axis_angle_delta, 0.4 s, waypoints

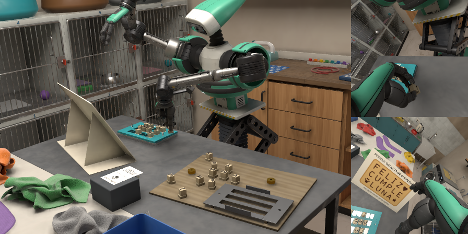R 479 -131 425, 0 0 -100, 100 0 0, 96, tips 15 -12 123, 21 106 124, 4 106 125, -13 107 122, -28 104 102. L 405 114 88, 0 1 -100, 53 85 1, 15, tips 15 -32 124, 23 -62 125, 6 -62 125, -10 -43 56, -22 -41 51. Base. Camera 1272 1498 667, -52 -80 -32, -83 56 -6

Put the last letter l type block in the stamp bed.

right position: 0.0 0.0 0.0; rotation: 0.99 -0.12 -0.05 0.1
left position: 0.9 -11.7 -1.1; rotation: -0.02 0.00 -1.00 37.5; gripper: 0.0; thumb: 0.1 -1.4 -0.4; index: -0.1 0.8 -0.3; middle: -0.1 0.7 -0.4; ring: 0.0 0.0 0.0; little: 0.0 0.0 0.0
base: 0.0 0.0 0.0
